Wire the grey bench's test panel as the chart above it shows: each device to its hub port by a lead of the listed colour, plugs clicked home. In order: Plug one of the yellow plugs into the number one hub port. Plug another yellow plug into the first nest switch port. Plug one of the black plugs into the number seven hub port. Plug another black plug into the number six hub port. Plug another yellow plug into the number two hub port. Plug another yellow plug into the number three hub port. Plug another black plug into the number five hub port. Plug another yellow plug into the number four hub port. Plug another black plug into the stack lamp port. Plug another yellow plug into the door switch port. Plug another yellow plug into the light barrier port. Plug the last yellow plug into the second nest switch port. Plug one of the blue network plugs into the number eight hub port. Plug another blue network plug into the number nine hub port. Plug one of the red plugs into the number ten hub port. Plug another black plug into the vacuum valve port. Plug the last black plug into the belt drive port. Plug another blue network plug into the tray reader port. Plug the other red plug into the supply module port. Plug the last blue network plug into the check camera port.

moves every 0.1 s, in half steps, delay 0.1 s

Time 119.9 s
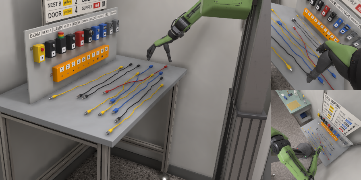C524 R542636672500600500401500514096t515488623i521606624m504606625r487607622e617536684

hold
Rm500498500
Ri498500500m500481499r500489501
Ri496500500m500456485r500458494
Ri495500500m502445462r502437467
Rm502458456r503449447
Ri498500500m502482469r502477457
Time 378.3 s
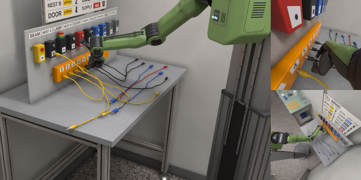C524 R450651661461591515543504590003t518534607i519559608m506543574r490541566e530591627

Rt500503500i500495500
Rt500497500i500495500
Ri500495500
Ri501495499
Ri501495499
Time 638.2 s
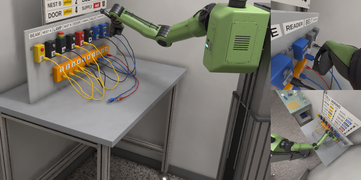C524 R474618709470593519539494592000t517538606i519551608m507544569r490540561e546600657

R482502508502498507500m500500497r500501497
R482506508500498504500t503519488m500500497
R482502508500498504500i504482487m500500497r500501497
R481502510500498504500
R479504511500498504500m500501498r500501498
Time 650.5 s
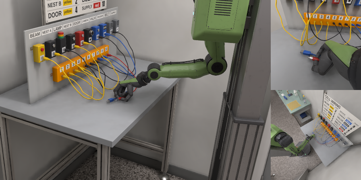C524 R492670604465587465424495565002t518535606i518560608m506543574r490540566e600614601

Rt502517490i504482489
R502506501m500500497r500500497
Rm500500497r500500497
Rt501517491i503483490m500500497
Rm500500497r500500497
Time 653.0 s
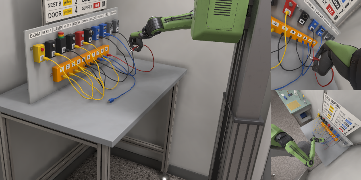C524 R507623676492596528447472580001t518536606i518558608m507545562r490543555e593571668

R498486633512550513500
R496488633508550520500
R494490632506550525500
R490492631502548530500
R486492625498546533500
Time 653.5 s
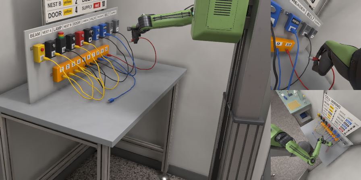C524 R506621710492592538490462592001t518536606i518558608m507545562r490543555e585573668

R480492618495542537500
R474492610492538540500
R467492594492530540500
R461494575491524537500t501518489
R461496554490516528500
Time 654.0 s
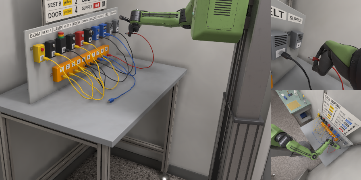C524 R498619738475589537531471590001t518536606i518558608m507545562r490543555e569578666

R464496534490508520500
R470498517494502511500
R480500508494500504500
R489502502t500514492i503485491
R496500500t499509495i502489494m500500499
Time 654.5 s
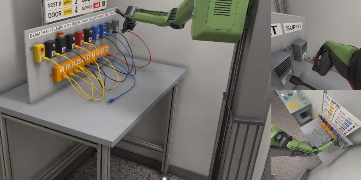C524 R490618744466588532539482590001t517536606i518558608m507545562r490543555e558578664

Rt499508496i502491495
Rm499500500
Rm500500501
hold
hold
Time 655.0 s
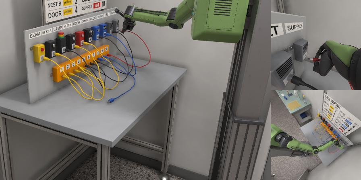C524 R490618745466588532539482590002t515535606i520558608m506545562r490543555e558578664

hold
hold
R503498499499504502500
R503498499498508506500
R500498500497510508500
R500500500495512507500
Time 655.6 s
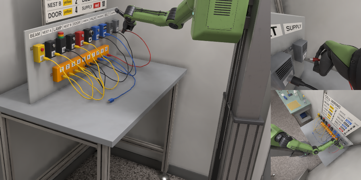C524 R491618745465588533543484589002t514535606i520558608m507545562r490543555e558577664

R500500500495514509500
R498498499495514509500
R496498500495512509500
R494498500493512508500
R493498502495510509500
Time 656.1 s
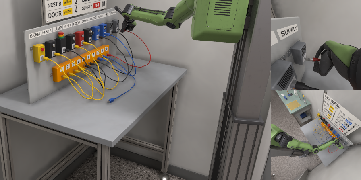C524 R490618745462587533555493583002t514535606i520558608m507545562r490543555e554577663

R493498502495508507500
R492500504496504505500
R492500504497502503500
R492498504
R493500502497500501500t502509496i500492496
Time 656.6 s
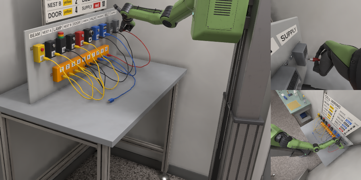C524 R488618746460586531558498581002t514535606i520558608m507545562r490543555e550575662

R493500502497500501500
R493500502497500501500
R495498502
Rt503511494i502490494
Rt504513493i503488493
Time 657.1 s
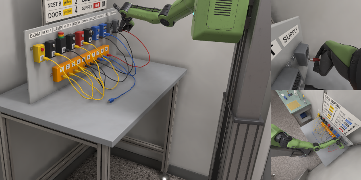C524 R487618746459586530558500581002t514535606i518558608m507545562r490543555e548574662

Rt504515492i503486492
Rt504516490i501485491
Rt505518489i498483489
R496498499500500500500t506514493i501486492
R493498502497500501500t506515492i502485491
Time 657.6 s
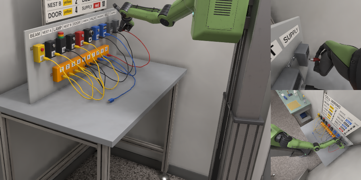C524 R486618746459586530558500582001t513536606i520558608m507545562r490543555e548574662

R490500503t506517490i502483489
R490500505497500501500t507519489i504482488
R489500507497500503500
R486498508
R486498508497498503500t507519489
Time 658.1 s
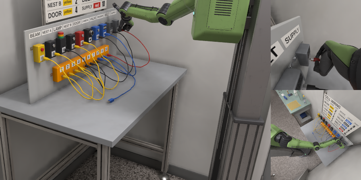C524 R485618747457586527558503581001t513536606i518558608m507545562r490543555e544572662

R485498507
R485500507
R488502504497500501500
R493500502
R497500501501500498500
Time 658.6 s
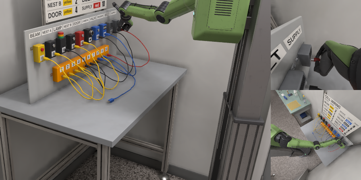C524 R484618747456586525558505581001t512536606i518558608m507545562r490543555e542571662

R500500500501500496500
R500500500
hold
hold
hold
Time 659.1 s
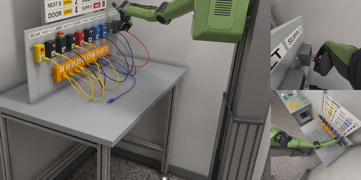C524 R484618747458587526558504582001t513536606i519558608m507545562r490543555e543572662

Rt505516491i503485491
Rt502507497i501493497
Rt500499500i500500501
Rt500498500i500502500
Rt500497501i499503500
Rt500497501
hold
Rt501500499
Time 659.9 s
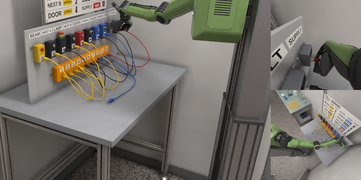C524 R484618747458587526558504582006t513532607i518561608m507545562r490543555e543571662

Rt502500499i500502499m500499504r500498504
R503496497t503500500m500498507r500499505
R506492496503502497500t503499500i500501500m500499508r500499505
R510488495505502498500t503500500m500500507r500499506
R513484494506502496500t502500500m500500505r500499505
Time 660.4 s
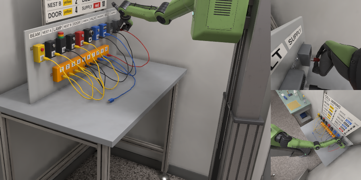C524 R485617747459587527558502581007t516531606i518563608m507543570r490542561e545573662

R515480493508500496500m500500502r500499504
R517478489510500495500t501497500i500502500m500500501
R528478483512498490500t500497500i499503500m500500501r500500501
R542482477513494481500r500500501
R554490464516488469500i500501500
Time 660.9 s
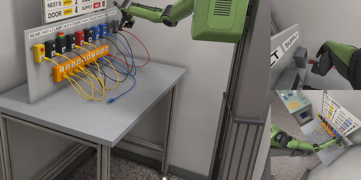C524 R492612743466587536557489581011t517529606i517565608m507543574r490540566e556576664

R557496451516480461500
R548504434515472459500
R535512423511464459500
R522518412508460462500
R511520406504456465500
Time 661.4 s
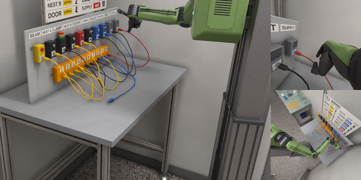C524 R503612729485590541531465588011t517529606i518565608m507543574r490540566e576575668

R505522400503454469500
R505524395500452472500
R502524390498450476500
R500524389495450479500
R501522394494452481500
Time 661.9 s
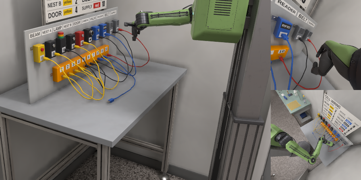C524 R505618702491592538483461591011t517529606i518565608m507543574r490540566e588571669

R501520400493456485500
R502516413493462489500
R502514426492468493500
R501510445493476495500
R501508462495484496500
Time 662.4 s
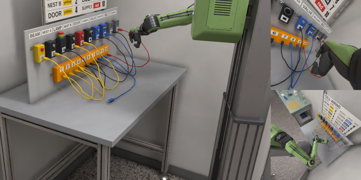C524 R506621680490595530450469581011t517529606i518565608m507543574r490540566e593568670

R501506479
R500504489498496499500
hold
hold
hold
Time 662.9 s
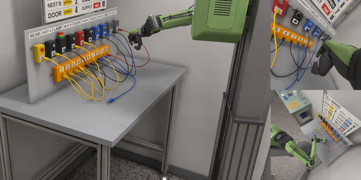C524 R506622676489595528445471578011t517529606i518565608m507543574r490540566e594569669

B500500507
B500500522
B500500540
R496500499 B500500556
B500500566
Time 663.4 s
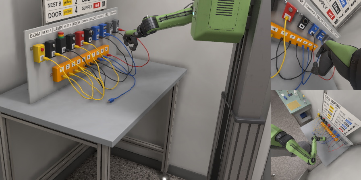C524 R494622667486595526437471572011t517529606i518565608m507543574r490540566e582569669

R497500497 B500500571
R499498497 B500500569
B500500562
B500500550
R502500501 B500500534
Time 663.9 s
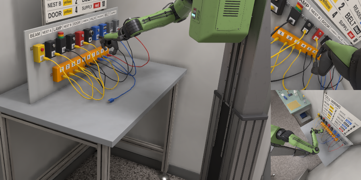C524 R470622642481595523422471556011t517529606i518565608m507543574r490540566e556570664

B500500516
R503500503
hold
hold
hold
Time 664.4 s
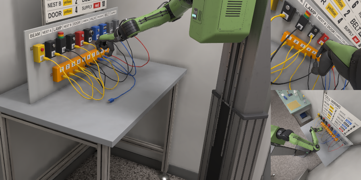C524 R468622639480595522421471554011t517529606i518565608m507543574r490540566e552569663

hold
R512506492499498497500
R523512485497496497500
R539522474494496493500
R551528466491494490500
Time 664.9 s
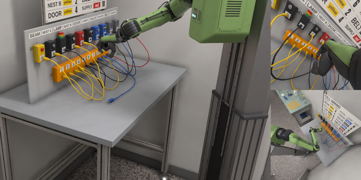C524 R472624636482596520419474553011t517529606i518565608m507543574r490540566e554568663

R568538455485492488500
R578546446480492486500
R587554436473492486500
R591558431469492486500
R589562426462494488500
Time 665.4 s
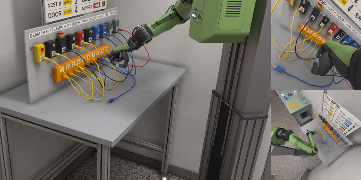C524 R494638619493600497413496550011t517529606i518565608m507543574r490540566e566572662

R580566423456496492500
R566570424452498497500
R550570429452500504500
R523570438453504512500
R494568453460508517500
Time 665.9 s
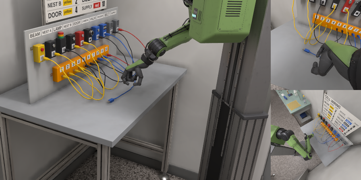C524 R505653601491592461413512548011t517529606i518565608m507543574r490540566e589584649

R456560481474510518500
R424548508489508517500
R418530525500508513500
R429516529506506507500
R449504524508504503500
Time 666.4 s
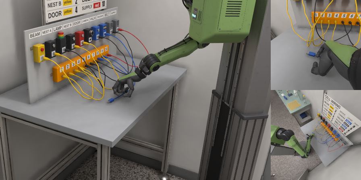C524 R490664602477585453415506553011t517529606i518565608m507543574r490540566e585595640

R465498515506502502500
R480496508
hold
R497500501500500500500
hold
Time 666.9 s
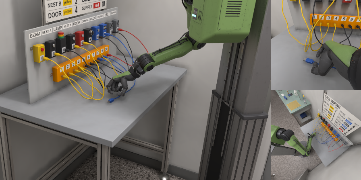C524 R485663604476586456416504554011t517529606i518565608m507543574r490540566e582596640

R499500497
R495506492500502500500
R490514486
R487524478
R487528478
R491528484498502499500
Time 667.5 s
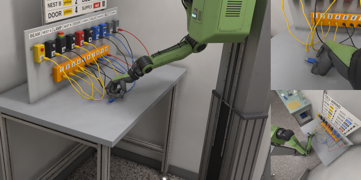C524 R483667601475586456416504554011t517529606i518565608m507543574r490540566e581602633

R496522492
R499512497
hold
Rt500505500i500496501
hold
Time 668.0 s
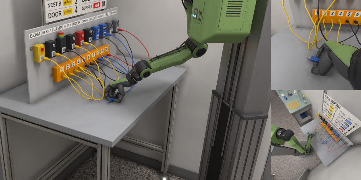C524 R482670599475586455416504555010t517529606i518564607m507543574r490540566e580603630

hold
Rt500499500i500496501
Rt500501499i500498500
Rt501509495i501491496m500500497r500500497
Rt502517491i503487492
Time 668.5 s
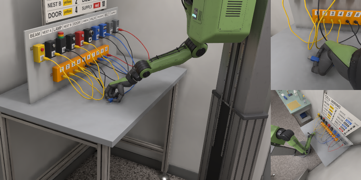C524 R481670599475586455416504555005t518532606i518560607m507543574r490540566e580603630

Rt502517491i503485491m500500497r500500497
Rt502518491i502483491m500500497r500500497
Rm500500497
Rt503518490i502482489m500500497r500500497
Rm500500497r500500497
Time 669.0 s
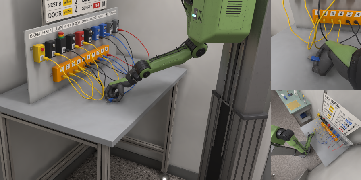C524 R481670599475586455416504555004t518533606i518560607m507544569r490540561e580604630

hold
R506506502t502519489m500500497r500501497
R506496502
R506484502
R509466499496504499500t502517490i504483490m500501498r500501499
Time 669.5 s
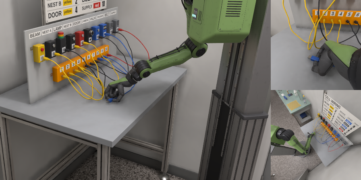C524 R482669599475586456417504555004t518533606i518560607m507544565r490541557e581603631

R518456496495508496500t501513493i502487493m500501498r500501499
R537458497492518488500t501508496i502491496m500501498r500501498
R555464501488526481500m500501499r500501499
R565462520496530477500t501510495i502490495
R565452537506528477500t501513493i502488493
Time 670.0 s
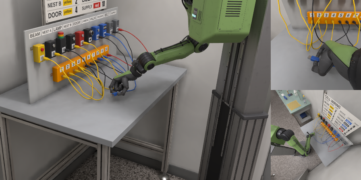C524 R490659600477585453426516566004t518533606i519560608m507545562r490543555e585596639

R541436556522516480500t501514492i502486492
R512426566535502487500t502516491i503485491
R483428564541492494500t502518490i503483489
R469434555539486499500t503518489i500483488
R463444544533486502500
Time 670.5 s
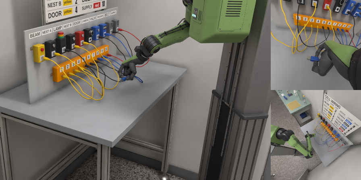C524 R496643615484596477433507574004t517533606i519560608m507545562r490543555e573578658

R468454535527490502500t503517490i503483489
R474466524521494501500t502513493i502487492
R481476516515496501500t501508496i501492495m500500499
R488488508
Rm499500500
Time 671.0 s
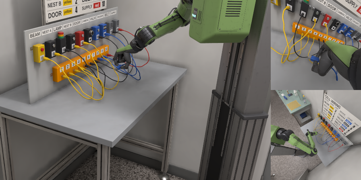C524 R489634623484599494428493569005t518533607i518559608m507545562r490543555e565573662

Rm500500501
hold
R499498502
R500490500e497486503
R500476500e499472502
R500458500e499458502
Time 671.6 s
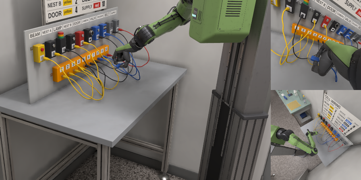C524 R489632623484599494428492569005t518533606i518560608m507545562r490543555e565570662

R500448500e497446503
R500444500e494444504
R500450500e497452501
R498464499e503466497
R498482499
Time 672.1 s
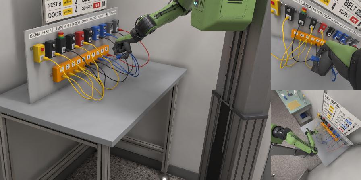C524 R489620623484599495428492569005t518533606i518560608m507545563r490543555e565557662

R500496500500500500500
hold
hold
hold
R495498502499506502500
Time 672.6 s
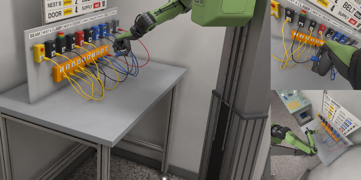C524 R489619623484599494428492569005t518533606i518560608m507545563r490543555e565557662

R490496509496512505500
R483496517495520509500
R479496528494526511500
R473498543496536511500
R470498559499544515500
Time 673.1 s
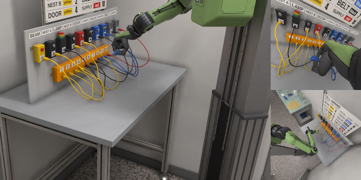C524 R484618629476597495443490582005t518533606i518560608m507545563r490543555e563558662

R470498576501552515500
R469498589505554517500
R470500593504554518500t501509496i502491495
R468500593503554520500t501511495i502489494
R464500591501554522500t501513493i503487492
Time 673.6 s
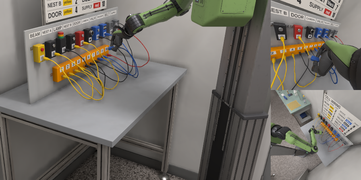C524 R477618649463593509483484597005t518533606i518559608m507545563r490543555e558561660

R458498585499552525500t501515492i503486491
R452498572495546526500t502517491i503484490
R448500560493540525500t502519490i500483489
R447500546492532523500
R448498538491522518500t502519489
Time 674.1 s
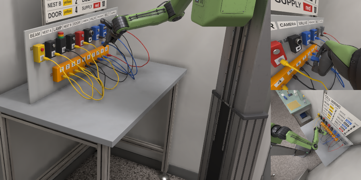C524 R463619670451584524530491595004t518533607i519559608m507545563r490543555e549569653

R456498526494510511500i503482488
R468498516
R485498507t502517490i502484489
Rt501512493i502488493m500500499
Rt501508496i501492495
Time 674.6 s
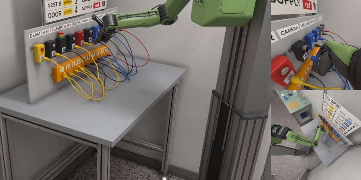C524 R456619674448582524535495594004t518533607i519559608m507545563r490543555e544571651

hold
hold
R500500500500502496500m500500501
R497500501501504492500
R495498502500504489500
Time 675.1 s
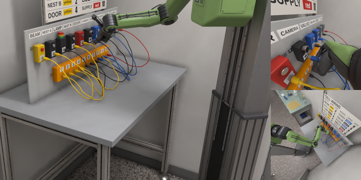C524 R456619674450583524535494593005t518533607i518559607m507545562r490543555e543571650

R490498503499502491500
R488500504
R490500505498500499500
R490500505499500504500
R490500505
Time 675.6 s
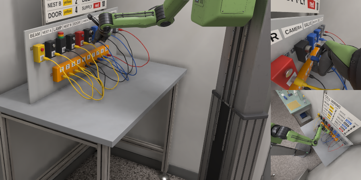C524 R454619675454585524536493593005t518533607i518559607m507545563r490543555e540572648

R490498505
R490496503
R490496503t501510495i502490495
R490496503t502512494i503488493
R490496503t502514493i503486492
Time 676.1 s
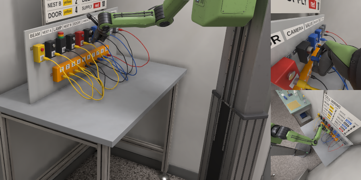C524 R452618676453585524536494593005t518533606i518560607m507545563r490543555e539572647

Rt502516492i502485491
Rt503517491i502483489
R494498498500498500500t504518490i503482489
hold
hold
